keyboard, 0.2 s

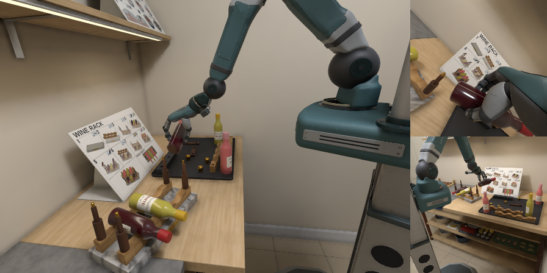R -117 262 724, -15 98 11, -97 -17 18, 44, tips 14 18 124, 21 76 125, 4 77 125. Base. Camera 462, -1 34 94, 100 4 0

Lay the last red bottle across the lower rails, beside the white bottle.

> a2 r8 s9 k6 e5 l1 x15
